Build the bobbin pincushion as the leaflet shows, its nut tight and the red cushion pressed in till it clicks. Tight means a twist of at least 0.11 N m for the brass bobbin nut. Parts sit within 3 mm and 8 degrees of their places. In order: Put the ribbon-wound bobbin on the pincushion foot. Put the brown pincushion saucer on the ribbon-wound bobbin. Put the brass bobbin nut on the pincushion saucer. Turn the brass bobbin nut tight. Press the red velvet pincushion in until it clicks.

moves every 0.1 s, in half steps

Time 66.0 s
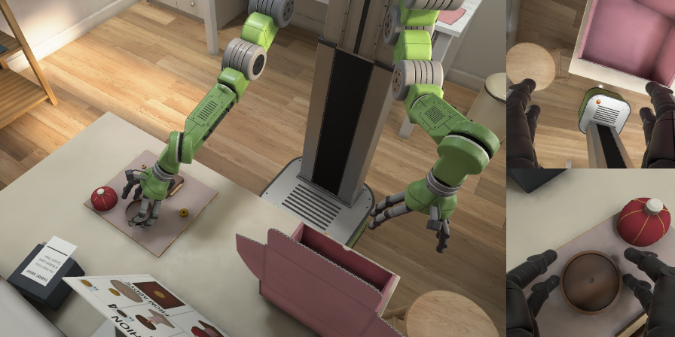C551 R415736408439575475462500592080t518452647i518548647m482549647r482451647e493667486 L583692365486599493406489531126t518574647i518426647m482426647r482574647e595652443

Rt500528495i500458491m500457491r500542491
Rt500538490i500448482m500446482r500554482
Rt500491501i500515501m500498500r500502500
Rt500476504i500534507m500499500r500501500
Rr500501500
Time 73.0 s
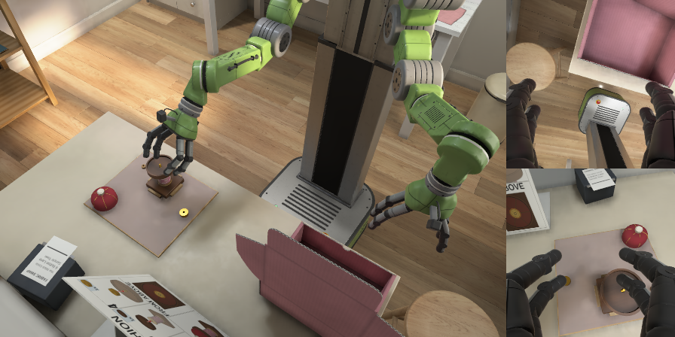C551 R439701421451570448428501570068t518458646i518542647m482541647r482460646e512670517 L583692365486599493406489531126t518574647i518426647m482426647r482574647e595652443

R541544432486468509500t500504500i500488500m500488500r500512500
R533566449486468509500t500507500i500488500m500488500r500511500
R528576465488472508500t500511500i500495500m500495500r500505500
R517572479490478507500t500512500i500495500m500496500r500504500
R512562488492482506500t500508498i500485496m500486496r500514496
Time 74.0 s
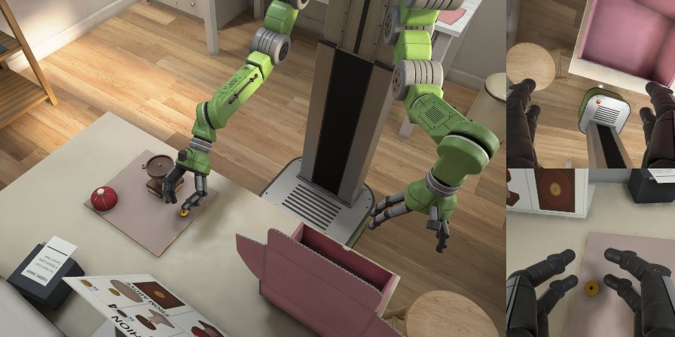C551 R448725406465558426410500543034t518474646i518525647m482525646r482475646e512677516 L583692365486599493406489531126t518574647i518426647m482426647r482574647e595652443

hold
R501502502
R501520502
R501538502
R501544502
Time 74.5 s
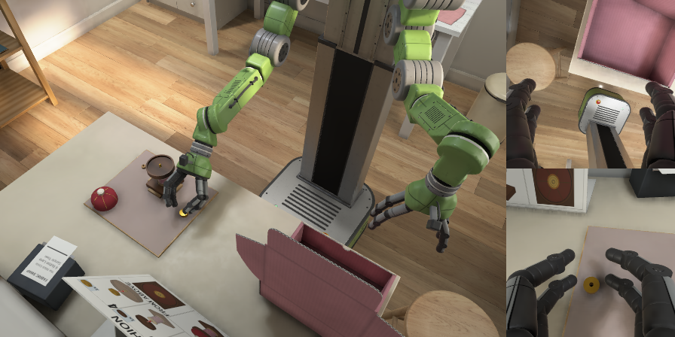C551 R449730406465558426410500543036t518474647i518526647m482526647r482474647e512678516 L583692365486599493406489531126t518574647i518426647m482426647r482574647e595652443

R500536500
R501526502
R502516504
R500508504
hold
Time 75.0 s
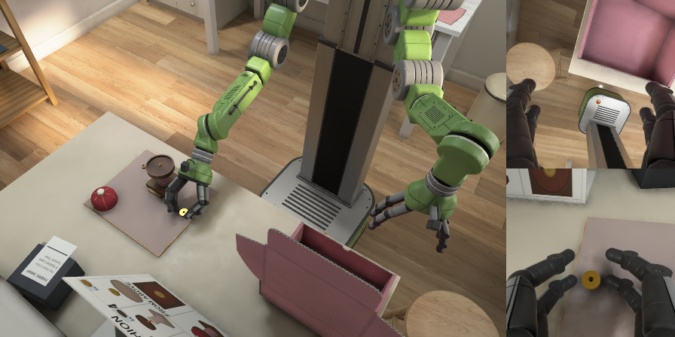C551 R448736406465558426410500543036t518474647i518526647m482526647r482474647e511679515 L583692365486599493406489531126t518574647i518426647m482426647r482574647e595652443

R501500502
hold
Rt500503500i500497500m500497500r500503500
Rt500505500i500495500m500492500r500508500
Rt500505500i500494500m500495500r500505500
Rt500505500i500494500m500495500r500505500
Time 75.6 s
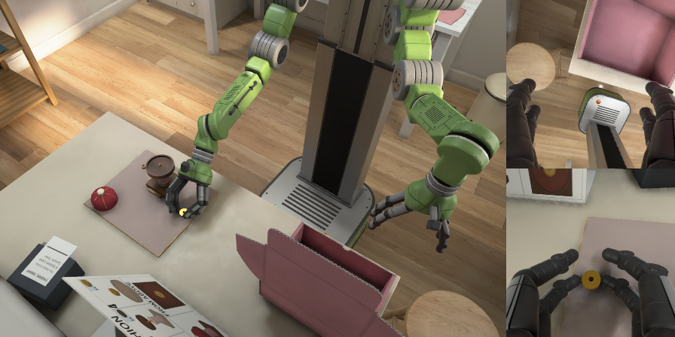C551 R449736406465558426410500543027t518479647i518522647m482521647r482479647e511679515 L583692365486599493406489531126t518574647i518426647m482426647r482574647e595652443

Rt500505500i500494500m500495500r500505500
Rt500505499i500493498m500493498r500507498
Rt500513494i500481491m500480491r500520491
Rt500520490i500472485m500468484r500532484
R499496503t500514493i500480489m500472486r500528486
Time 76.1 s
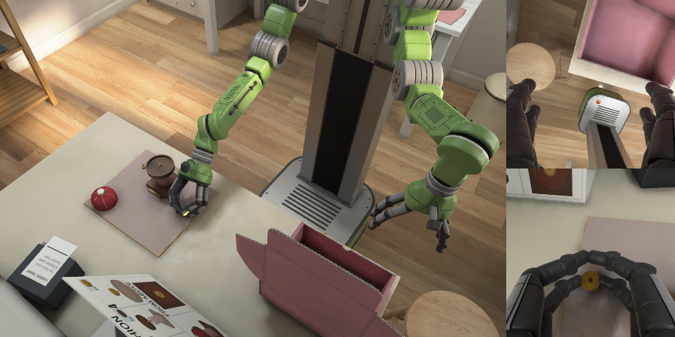C551 R449736406465558426410500543000t518493642i518503640m482516645r482482646e511679515 L583692365486599493406489531126t518574647i518426647m482426647r482574647e595652443

R499486503t500504498i500493497m500478491r500523490
R501470502t500497501i500503502m500488496r500514495
R499442503t500490503i500513505m500498500r500503499
R496416506t500491503
R487410524t500496501i500506502m500494498r500507498
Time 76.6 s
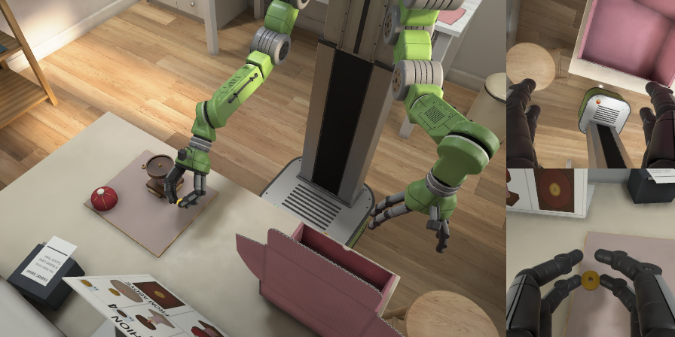C551 R448722407465558426410500543014t518483645i518514645m482518646r482481646e512677517 L583692365486599493406489531126t518574647i518426647m482426647r482574647e595652443

R475414541500498500500t500508497i500489495m500483493r500518493
R466430558t500518492i500475487m500470485r500531485
R456450572500498500500t500523488i500469481m500462477r500540476
R454470575500498500500t500514492i500481488m500465480r500536479
R456486572500498500500t500507496i500490495m500473487r500529486
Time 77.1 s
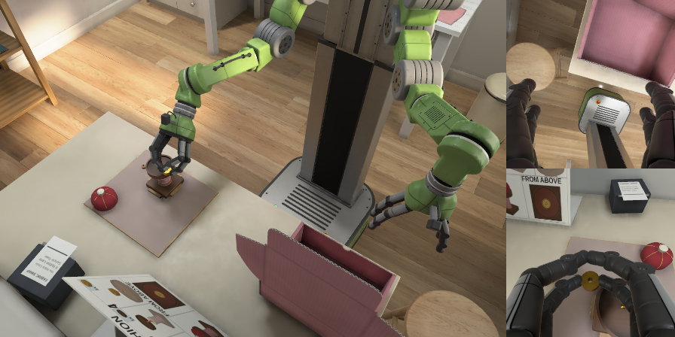C551 R437708424467558426409500541000t518492642i518502640m482516645r482483646e515675522 L583692365486599493406489531126t518574647i518426647m482426647r482574647e595652443

R464500559500498500500t500500499i500499500m500482493r500520492
R471508547t500494502i500509504m500492498r500510497
R480512534t500490504i500515506m500498500r500503499
R489514523
R494508512t500503499i500497498m500487495r500514494
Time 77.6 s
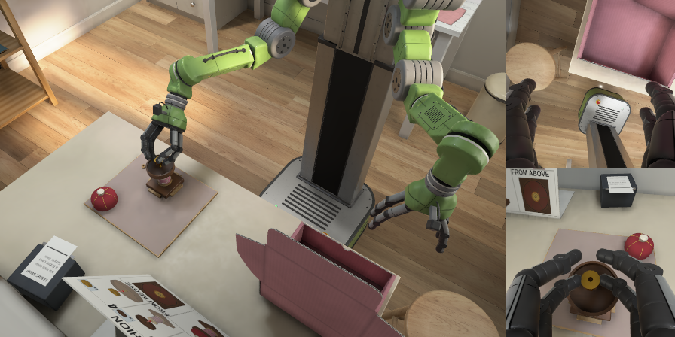C551 R431711433467558425408500540017t518482646i518515645m482517646r482481647e515675524 L583692365486599493406489531126t518574647i518426647m482426647r482574647e595652443

Rt500515493i500479489m500474488r500527487
Rt500523487i500468480m500463478r500538478
Rt500516491i500478486m500465479r500536479
Rt500507497i500490495m500472486r500529486
Rt500501500i500499501m500482493r500520492
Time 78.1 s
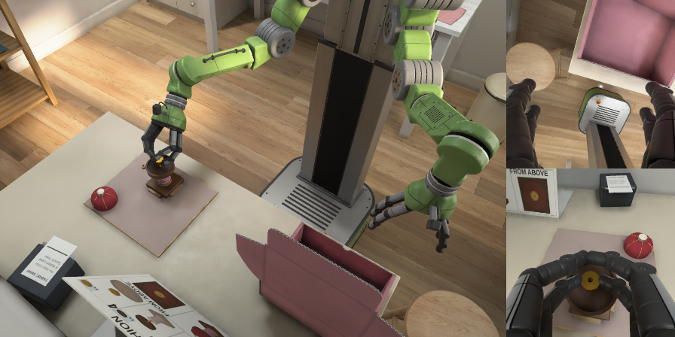C551 R431711433467558425409500540000t518492641i518503639m482516645r482483646e515675524 L583692365486599493406489531126t518574647i518426647m482426647r482574647e595652443

R501500502t500494503i500509505m500491498r500510497
R498504501499500498500t500489504i500515506m500498500r500503499
R498506501t500492502i500511504m500495498r500506498
R498506501t500505498i500494497m500484493r500517493
R498506501t500517492i500477488m500472486r500529486
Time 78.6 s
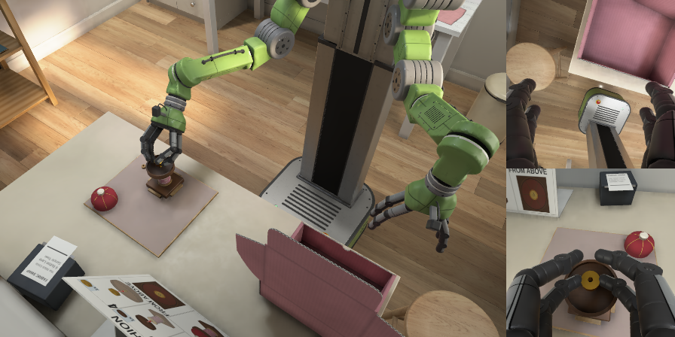C551 R431712433468558425409501540006t518487643i518509642m482516646r482482646e515675523 L583692365486599493406489531126t518574647i518426647m482426647r482574647e595652443

R501508502t500526486i500466478m500460475r500542474
R502508504t500518490i500476484r500541475
R501508502t500511494i500485491m500466481r500535481
R501506502t500504498i500493497m500475488r500526488
Rt500498500i500502501m500484493r500517493
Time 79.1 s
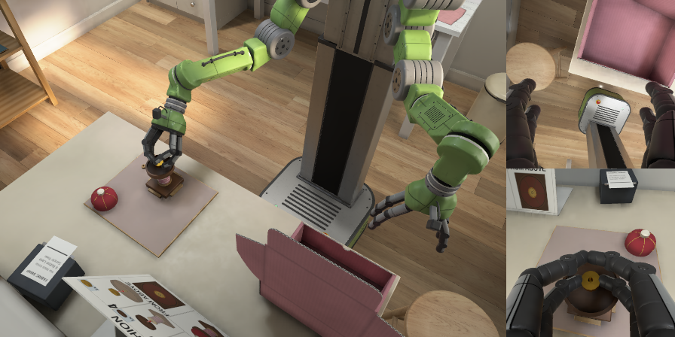C551 R431714433468558425409501540000t518492642i518503640m482516645r482483646e515676523 L583692365486599493406489531126t518574647i518426647m482426647r482574647e595652443

Rt500491503i500511505m500494498r500507498
Rt500489504i500515506m500498500r500503499
Rt500494502i500509503m500495498r500506498
Rt500509496i500488494m500479491r500521491
Rt500523488i500470482m500464480r500536479
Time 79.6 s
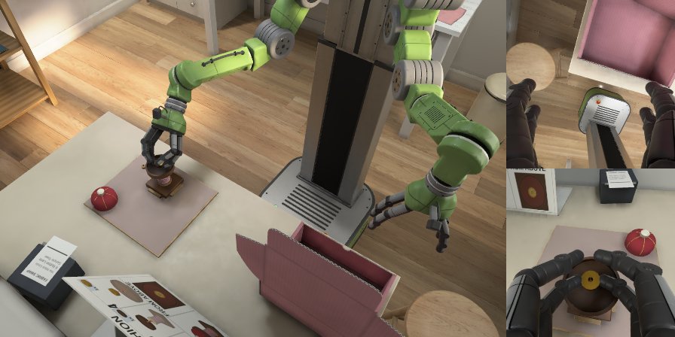C551 R431714433468558425409501540001t518489642i518507641m482516645r482483646e515676523 L583692365486599493406489531126t518574647i518426647m482426647r482574647e595652443

Rt500528484i500464474m500456470r500545469
R501500502t500519488i500474481m500458472r500543471
Rt500508495i500488493m500470484r500531484
Rt500491503i500510505m500492497r500508497
Rt500482505i500523508m500506501r500494501
Rt500483505i500523507m500507501r500493501
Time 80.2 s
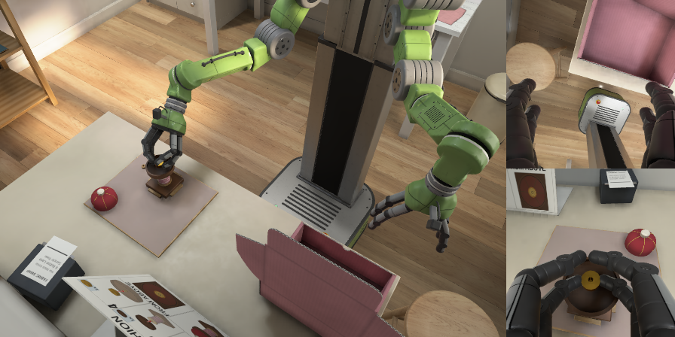C551 R431714433468558425409501540010t518484643i518511643m482518645r482482646e515676523 L583692365486599493406489531126t518574647i518426647m482426647r482574647e595652443

Rt500490503i500515504m500507501r500493501
R500494500505498497500t500498501m500504501r500497501
R500480500521496492500i500501501m500501501
R501472502538490486500r500501500
R499482503553476481500t500501500i500499500m500499500e425468445
